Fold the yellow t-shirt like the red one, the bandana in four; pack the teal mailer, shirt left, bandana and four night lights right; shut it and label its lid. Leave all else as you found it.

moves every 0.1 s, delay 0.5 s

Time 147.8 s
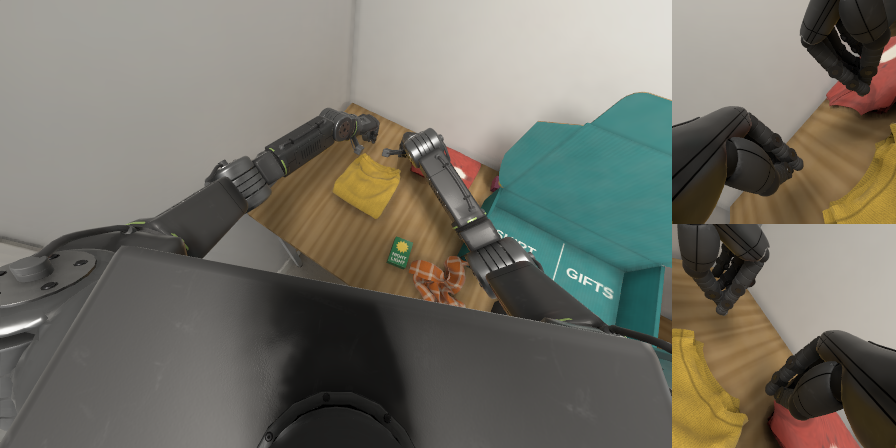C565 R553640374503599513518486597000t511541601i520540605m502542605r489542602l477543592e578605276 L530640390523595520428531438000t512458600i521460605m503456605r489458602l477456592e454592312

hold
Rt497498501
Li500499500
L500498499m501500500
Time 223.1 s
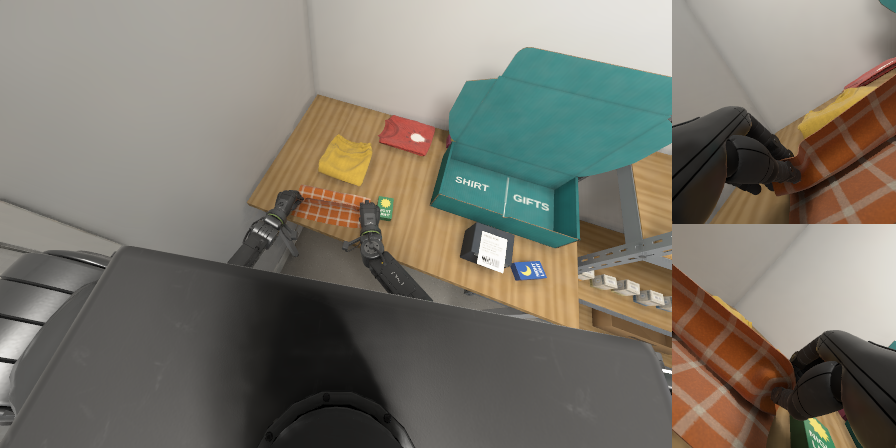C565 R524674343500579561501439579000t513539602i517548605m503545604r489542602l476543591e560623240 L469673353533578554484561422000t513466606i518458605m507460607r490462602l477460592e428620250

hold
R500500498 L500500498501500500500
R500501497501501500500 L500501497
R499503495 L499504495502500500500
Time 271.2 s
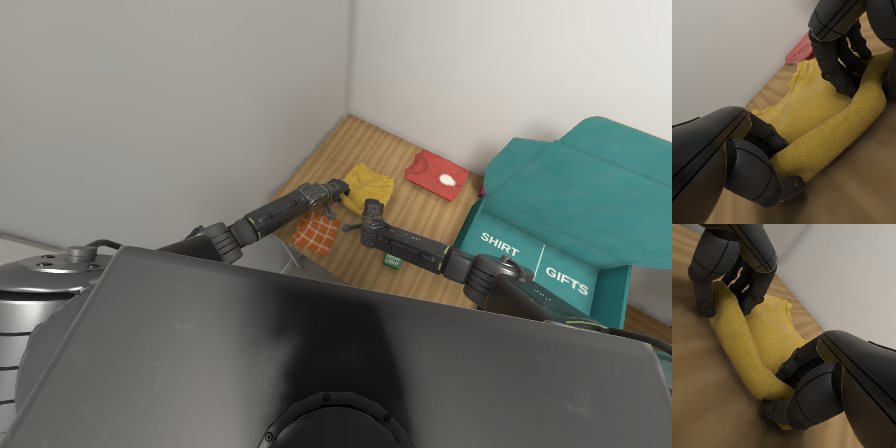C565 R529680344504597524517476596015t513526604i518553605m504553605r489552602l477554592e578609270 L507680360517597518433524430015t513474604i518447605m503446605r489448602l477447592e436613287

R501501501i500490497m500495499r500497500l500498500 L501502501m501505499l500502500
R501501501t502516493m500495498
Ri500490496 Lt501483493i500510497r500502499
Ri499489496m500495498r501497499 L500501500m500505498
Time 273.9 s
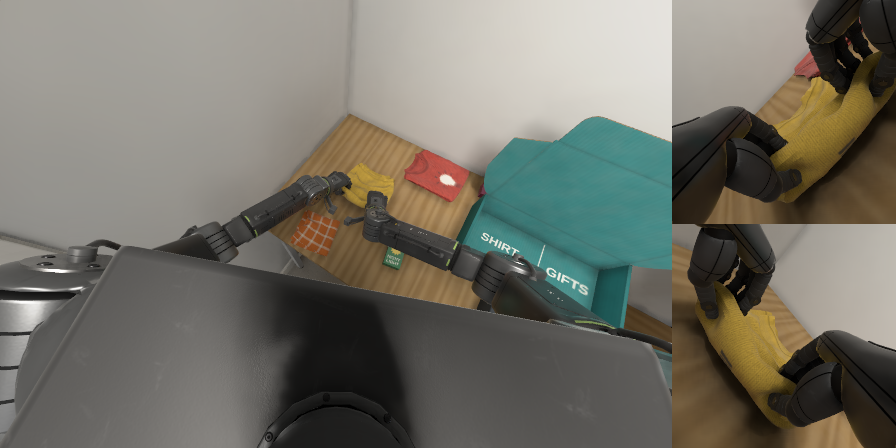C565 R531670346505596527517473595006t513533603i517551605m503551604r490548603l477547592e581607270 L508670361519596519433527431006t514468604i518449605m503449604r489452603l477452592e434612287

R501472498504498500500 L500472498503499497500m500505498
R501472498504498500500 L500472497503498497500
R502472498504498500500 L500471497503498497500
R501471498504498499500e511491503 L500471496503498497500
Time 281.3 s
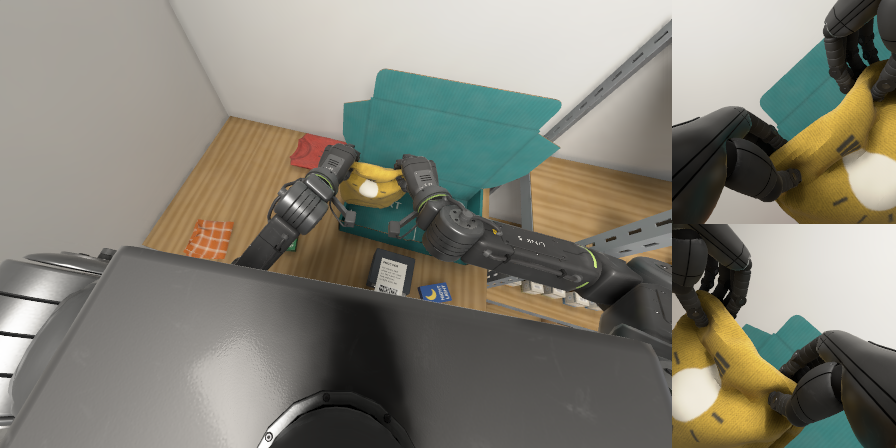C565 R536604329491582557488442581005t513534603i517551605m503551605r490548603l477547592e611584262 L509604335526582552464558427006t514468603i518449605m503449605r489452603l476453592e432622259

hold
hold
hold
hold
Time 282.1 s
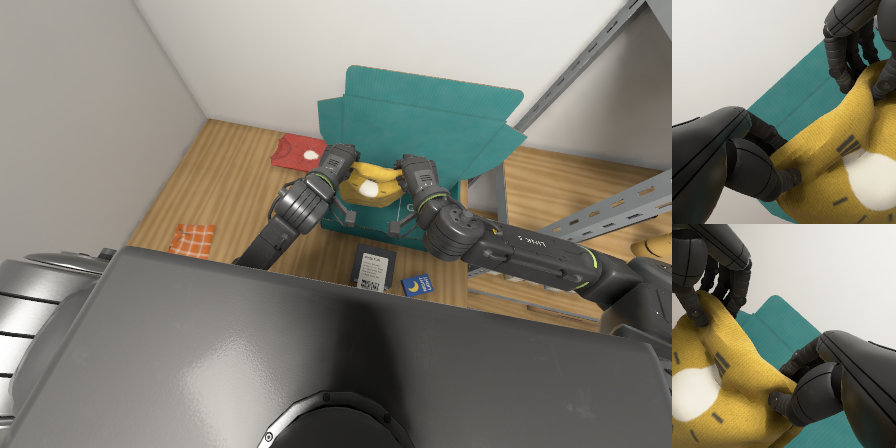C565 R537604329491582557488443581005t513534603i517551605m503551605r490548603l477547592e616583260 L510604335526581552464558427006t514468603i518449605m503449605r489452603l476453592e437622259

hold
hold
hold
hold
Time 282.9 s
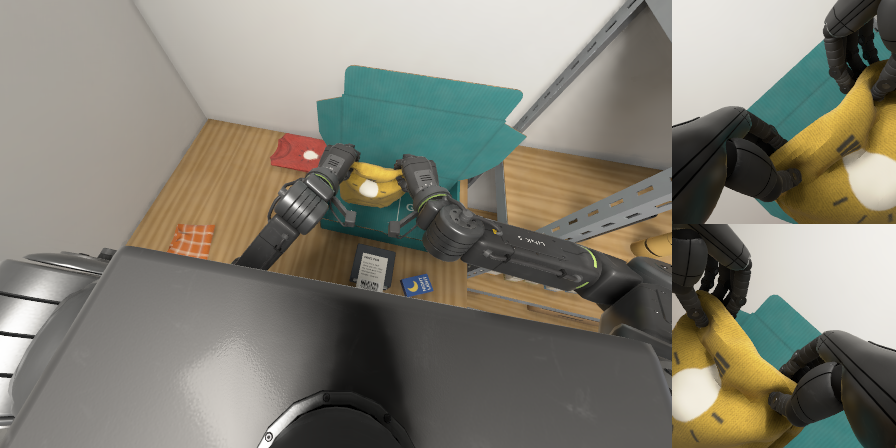C565 R536604329491582557488443581005t513534603i517551605m503551605r490548603l477547592e615583260 L509604335526581552464558427006t514468603i518449605m503449605r489452603l476453592e437622259

B479501500
B463502500
B453503500
B451503500
B459503500
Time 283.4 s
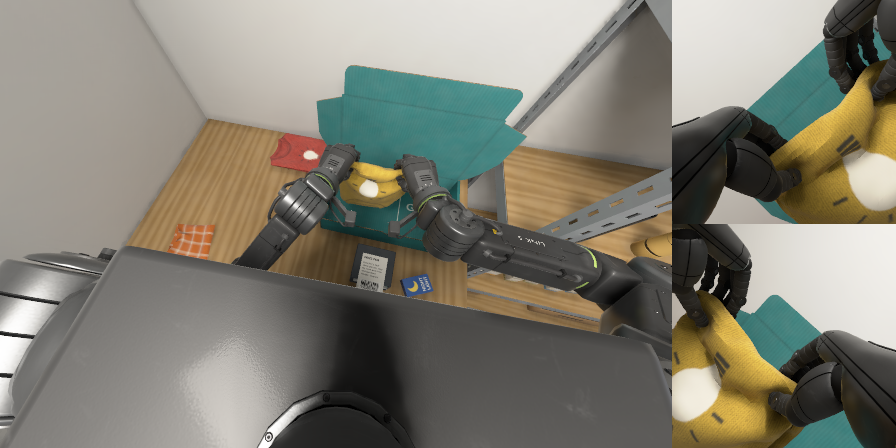C565 R536604329491582557488443581005t513534603i517551605m503551605r490548603l477547592e615583260 L509604335526581552464558427006t514468603i518449605m503449605r489452603l476453592e437622259

B474502500
hold
hold
hold
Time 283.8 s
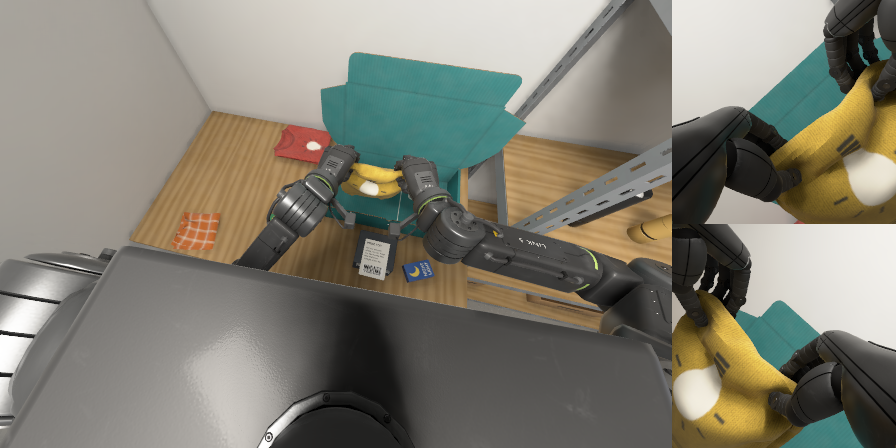C565 R536604328491582557488442581005t513534603i517551605m503551605r490548603l477547592e616584262 L509604334526581552464558427006t514468603i518449605m503449605r489452603l476453592e437622261

hold
hold
hold
hold
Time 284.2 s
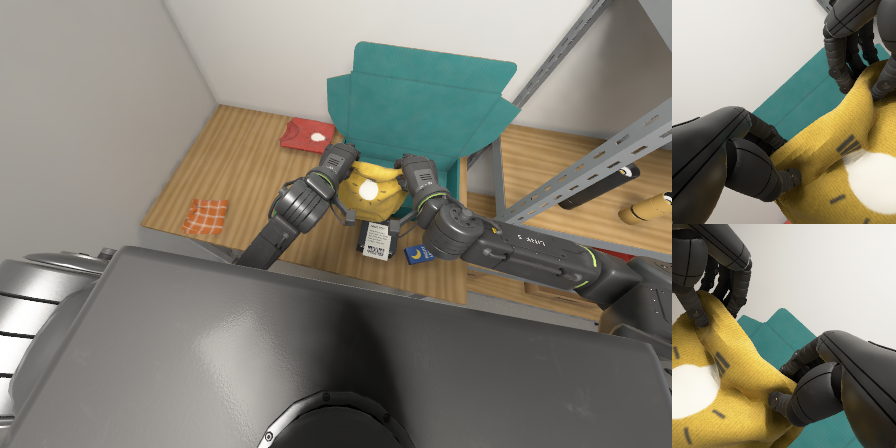C565 R537604330492582557488442581005t513534603i517551605m503551605r490548603l477547592e616584262 L510604336526581552464558427006t514468603i518449605m503449605r489452603l476453592e437622262

hold
hold
hold
hold
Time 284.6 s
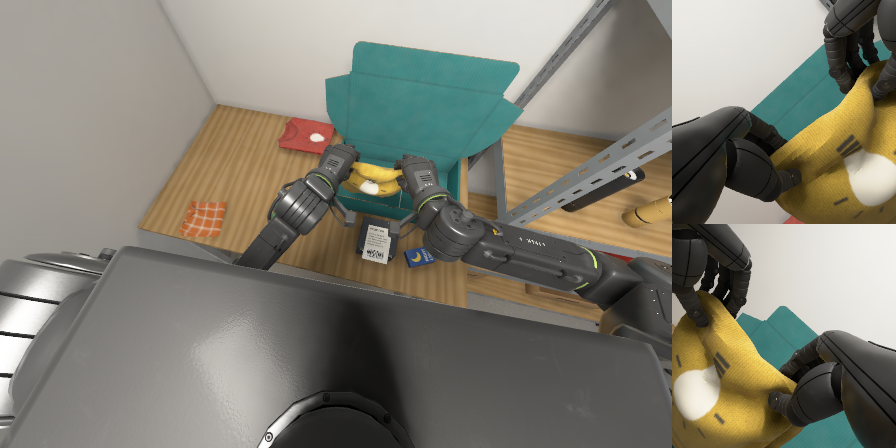C565 R536604329491582557488442581005t513534603i517551605m503551605r490548603l477547592e615583260 L509604335526581552464558427006t514468603i518449605m503449605r489452603l476453592e437622259

hold
hold
hold
hold
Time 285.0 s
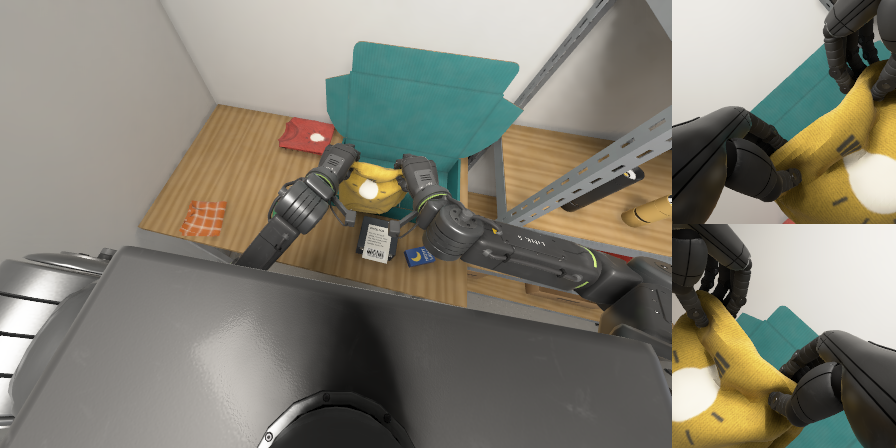C565 R536604329491582557488443581005t513534603i517551605m503551605r490548603l477547592e615583260 L509604335526582552464558427006t514468603i518449605m503449605r489452603l476453592e437622259

hold
hold
hold
hold
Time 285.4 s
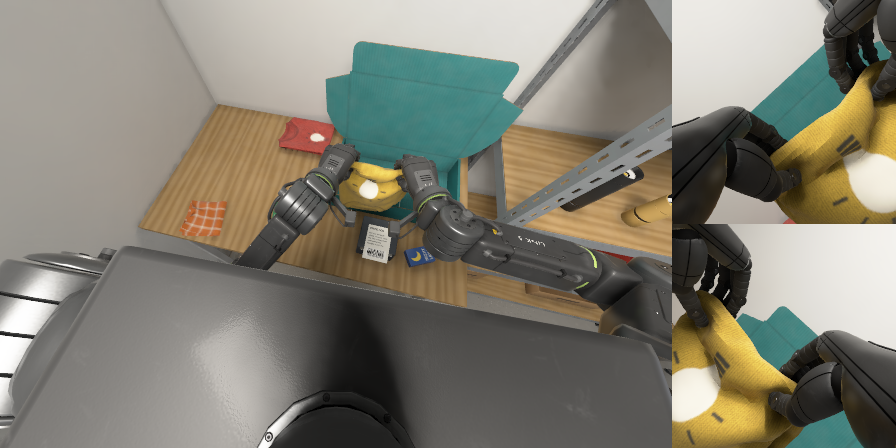C565 R536604329491582557488443581005t513534603i517551605m503551605r490548603l477547592e615584260 L510604335526581552464558427006t514468603i518449605m503449605r489452603l476453592e437622260

hold
hold
hold
hold
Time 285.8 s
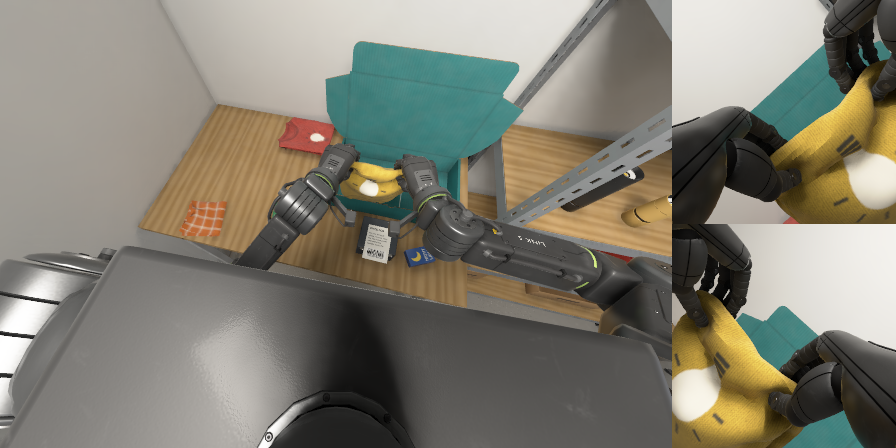C565 R536604329491582557488443581005t513534603i517551605m503551605r490548603l477547592e615583260 L509604335526581552464558427006t514468603i518449605m503449605r489452603l476453592e437622259

hold
hold
hold
hold
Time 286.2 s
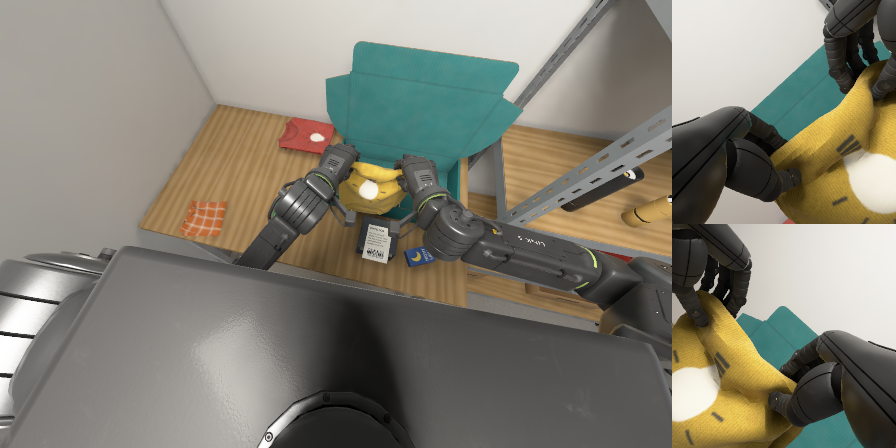C565 R536604329491582557488443581005t513534603i517551605m503551605r490548603l477547592e615583260 L509604335526581552464558427006t514468603i518449605m503449605r489452603l476453592e437622259

hold
hold
hold
hold
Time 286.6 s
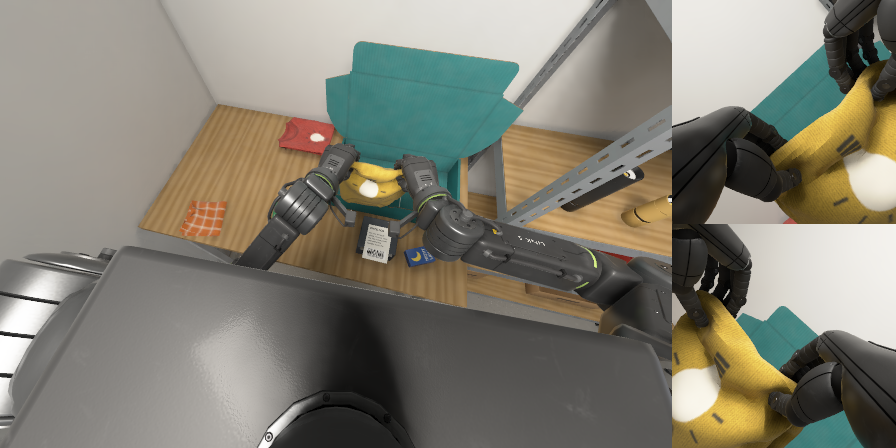C565 R536604329491582557488443581005t513534603i517551605m503551605r490548603l477547592e615583260 L509604335526581552464558427006t514468603i518449605m503449605r489452603l476453592e437622260

hold
R499501497499500500500 L499501498499500500500
R498503496498500500500 L498503496498500501500
R498506493497500499500 L498506494497500502500
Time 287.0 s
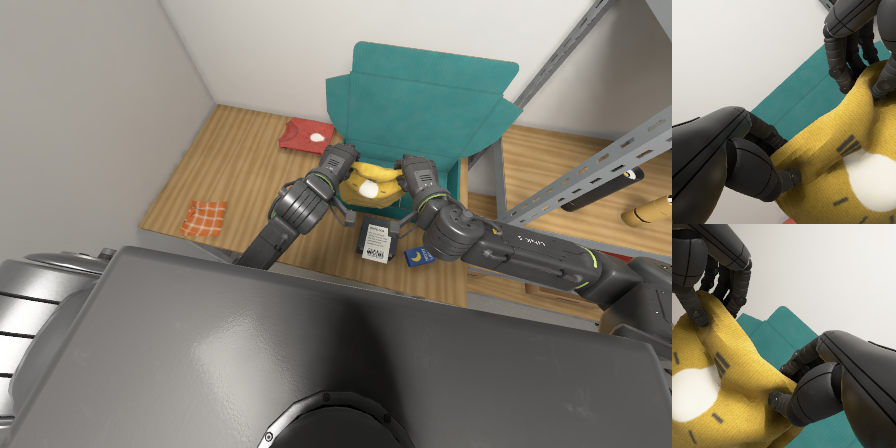C565 R536604329491582557488443581005t513534603i517551605m503551605r490548603l477547592e615583260 L509604335526581552464558427006t514468603i518449605m503449605r489452603l476453592e437622259

R497508492496500499500 L498508492497501502500
R497509491496501499500 L498509492496501502500
R497508491496501499500 L497509491496501502500
R497507492496501499500 L497508492496500502500
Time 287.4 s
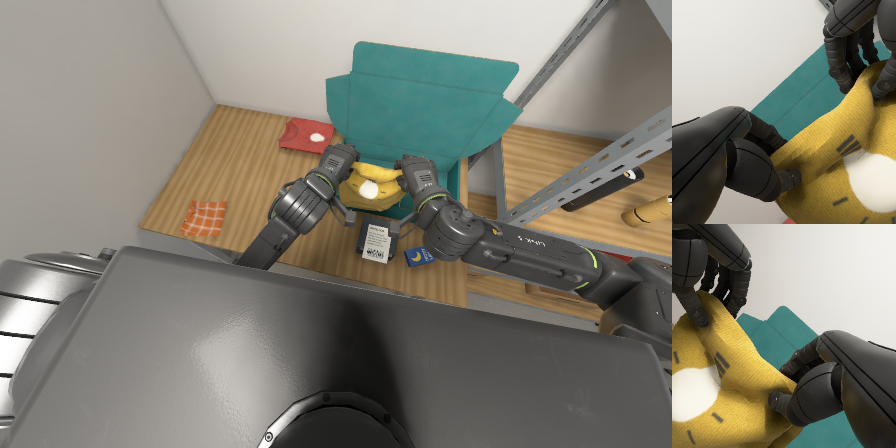C565 R536604329491582556488443581005t513534603i517551605m503551605r490548603l477547592e615583260 L509604335526582551464558426006t514468603i518449605m503449605r489452603l476453592e437622259

R497506493 L498506493497500502500
R498504495498500500500 L499504496
hold
hold
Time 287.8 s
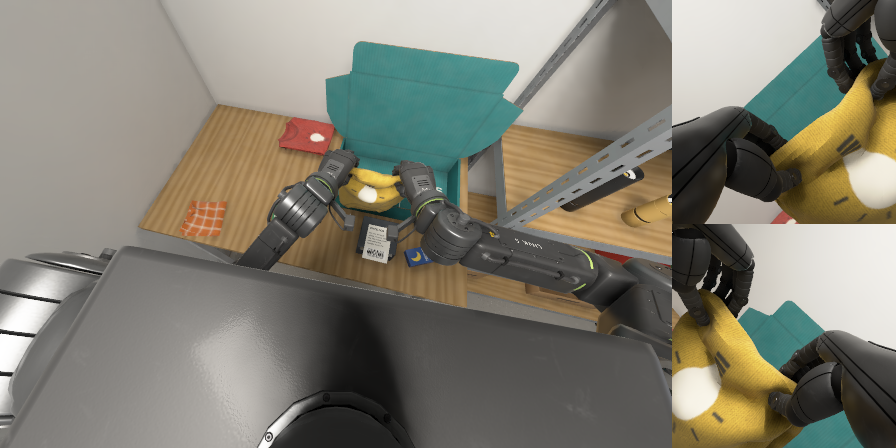C565 R536607326492585553488447584005t513534603i517551605m503551605r490548603l477547592e615584260 L509607333524584548462554425006t514468603i518449605m503449605r489452603l476453592e436622258

hold
hold
hold
hold
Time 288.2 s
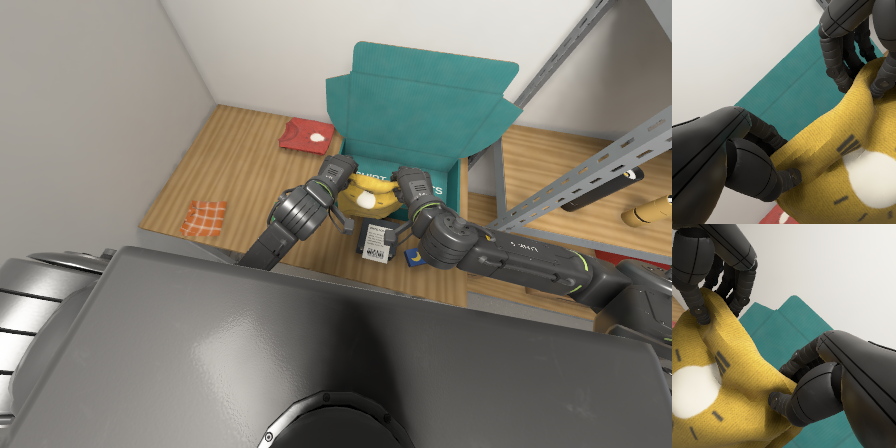C565 R535609324493586550488449585005t513534603i517551605m503551605r490548603l477547592e614586260 L508609331522586545461550423006t514468603i518449605m503449605r489452603l476453592e436622257

hold
hold
hold
hold
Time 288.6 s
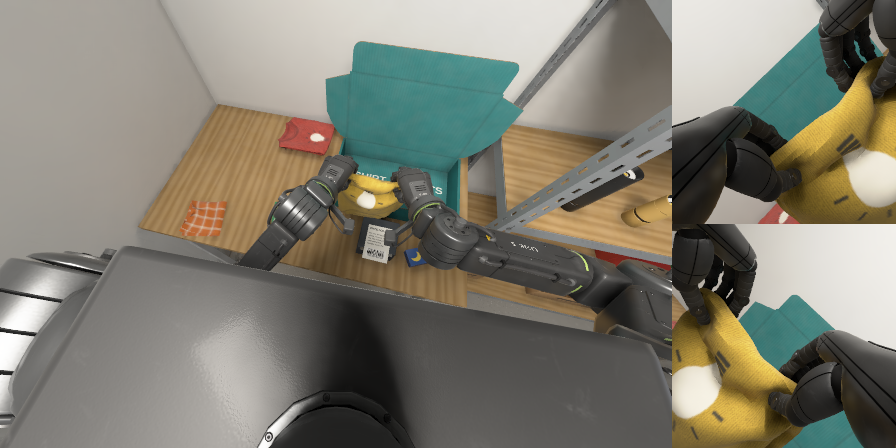C565 R535609324493586550488450586005t513534603i517551605m503551605r490548603l477547592e614586260 L508609331522586545461550423006t514468603i518449605m503449605r489452603l476453592e436622257

hold
R499502499 L499502499
R499505500 L499505499
R499508501 L499508501499501500500
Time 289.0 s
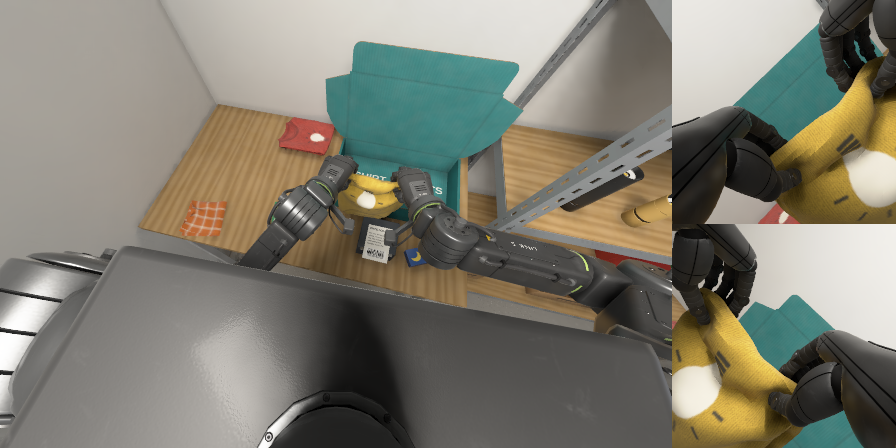C565 R535609324493586550488450586005t513534603i517551605m503551605r490548603l477547592e614586260 L508609331522586545461550423006t514468603i518449605m503449605r489452603l476453592e436622257

R500510503499500500500 L500509502
R501509505 L501508505
R502508508 L501507507
R502505510499500500500 L502506510499500501500
R502504512 L502504512
R502502511 L502503511
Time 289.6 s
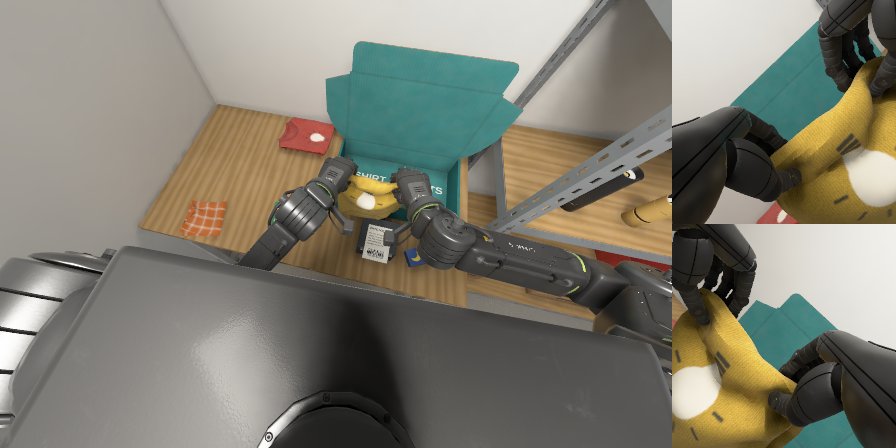C565 R535611325493586550488450586005t513534603i517551605m503551605r490548603l477547592e614586259 L508611331523587544461550423006t514468603i518449605m503449605r489452603l476453592e435622257

R502501509499500500500 L502501510
R501500505
hold
hold
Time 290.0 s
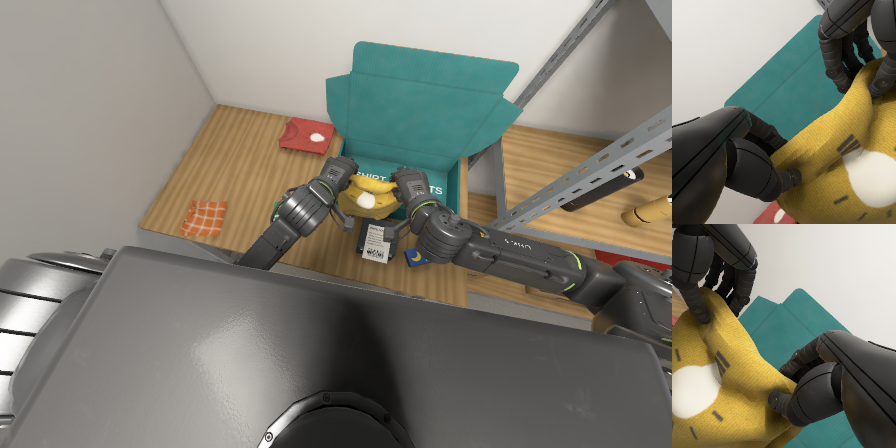C565 R536614328493587549488451586005t513534603i517551605m503551605r490548603l477547592e614586260 L509614334522587544460549422006t514468603i518449605m503449605r489452603l476453592e435622258

hold
hold
R500503499e501501503 L499503499e499503502
R500510499e501508503 L499510499e499511502
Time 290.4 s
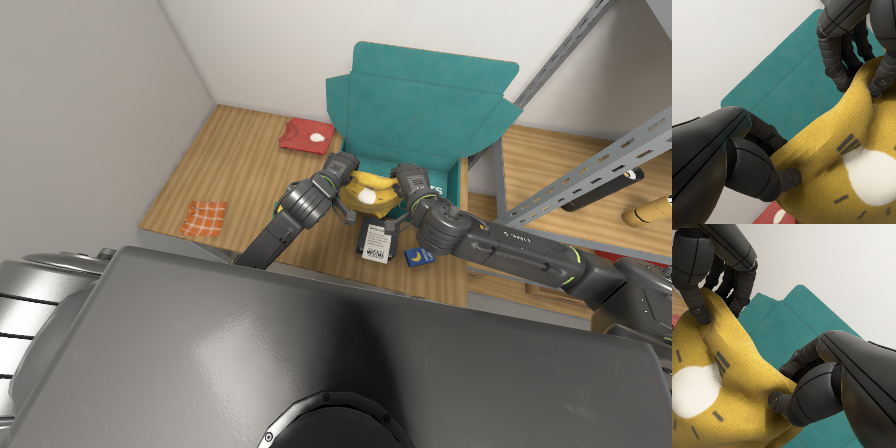C565 R537615331493588548488452587005t513534603i517551605m503551605r490548603l477547592e613586260 L510615337522588543460548422006t514468603i518449605m503449605r489452603l476453592e436622261

R500520499e500518502 L499520499e499520501
R499528499e499527500 L499528499e500526500
R499532499e499531499 L499533499e499528498
R499532499e499531499 L499532499e499528499
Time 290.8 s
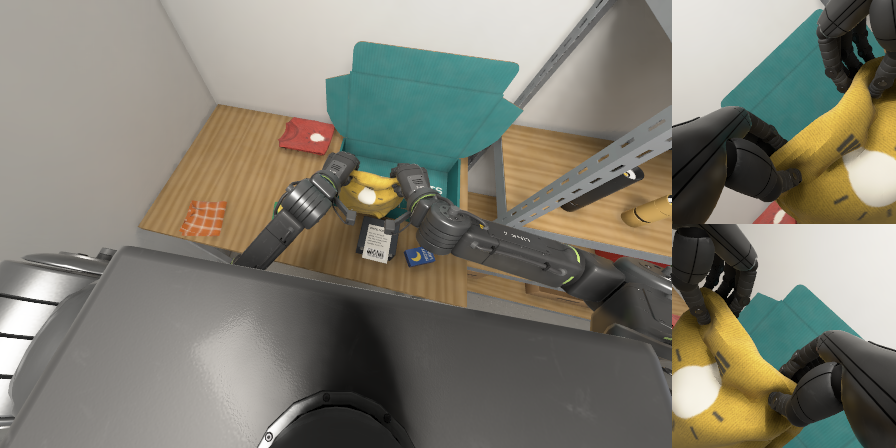C565 R537615331493588548488452587005t513534603i517551605m503551605r490548603l477547592e613586261 L510615337522587543460548422006t514468603i518449605m503449605r489452603l476453592e436622261

R499528499e500528500 L499528499e500528501
R499520499e501523502 L500519499e502526504
L500510499
hold
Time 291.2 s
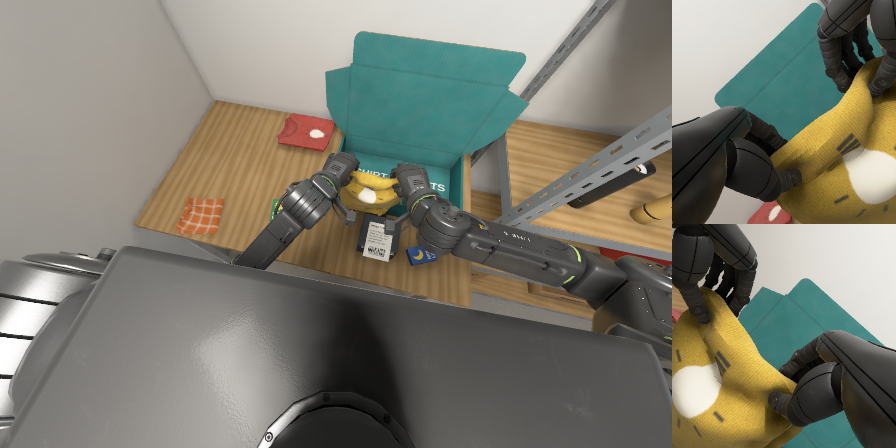C565 R537615331493588548488452587005t513534603i517551605m503551605r490548603l477547592e614584261 L510615337522587543460548422006t514468603i518449605m503449605r489452603l476453592e436620261

hold
hold
hold
hold
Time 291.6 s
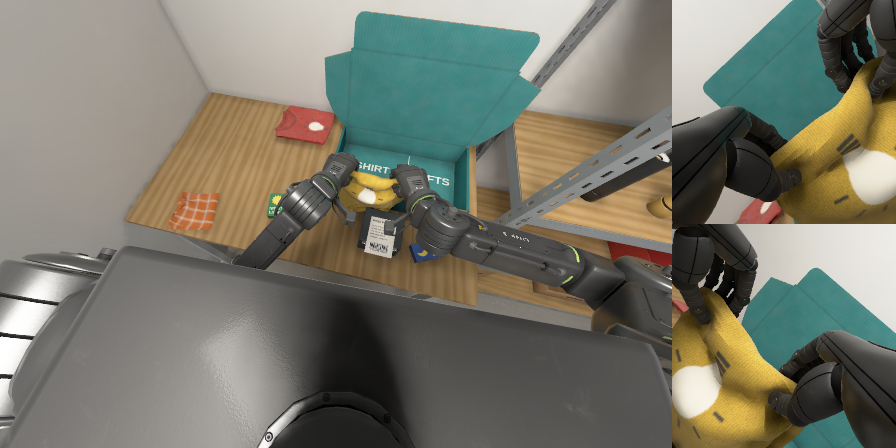C565 R537615331493588548488452587005t513534603i517551605m503551605r490548603l477547592e613585261 L510615337522587543460548422006t514468603i518449605m503449605r489452603l476453592e436621261

R500499502 L500500502
R501499505 L501500505499500500500
R503499512499500499500 L502500512
R505500518 L504500518498500501500
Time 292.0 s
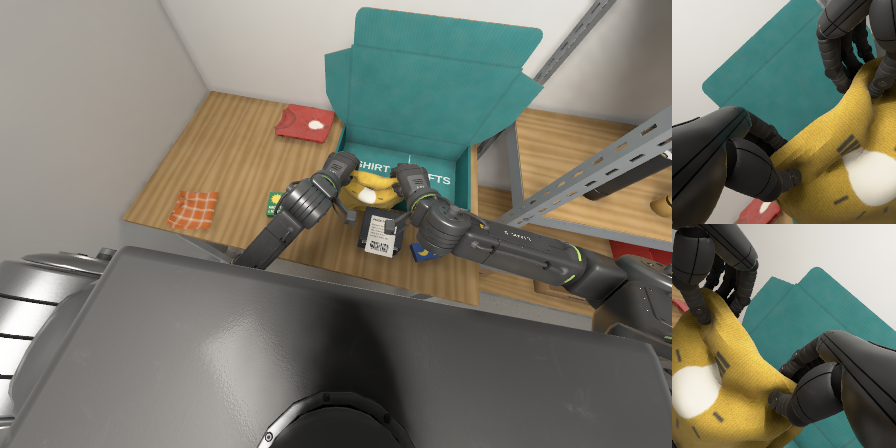C565 R537614331493588548488452587005t513534603i517551605m503551605r490548603l477547592e614585261 L510614337522587543460548422006t514468603i518449605m503449605r489452603l476453592e436622261

R507501524498500499500 L506501524498500501500
R508503528498500499500 L507502528498500501500
R508503530497500499500 L507503530498500501500
R507504531497500500500 L508504531497500502500r500502499e507491532
R507505531496500500500 L507506531496499502500e503488537
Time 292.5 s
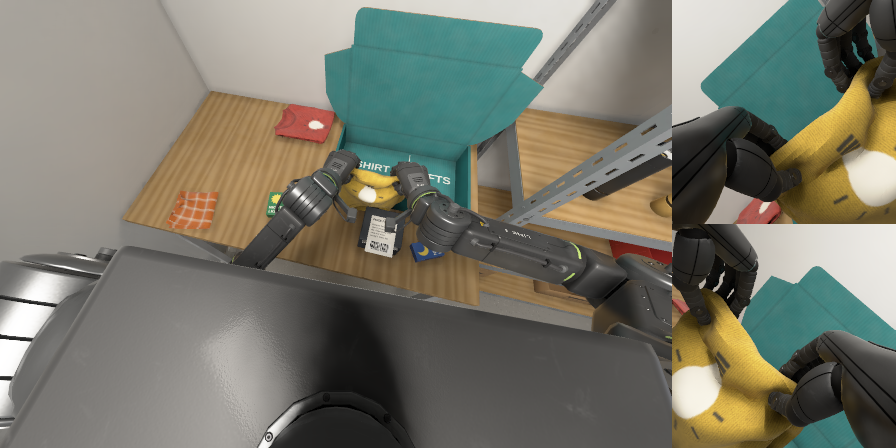C565 R537614332493588547488452587005t513534603i517551605m503551605r490548603l477547592e613585262 L510615339522588542460548422006t514468603i518449605m503449605r489452603l476453592e437621263

R507508530495501499500 L507508531496499502500
R507511530494500499500 L507511530495500502500
R507514529494500499500e491495518 L507514529495500502500
R507516528495500499500e490495517 L507515528495500503500e507487527
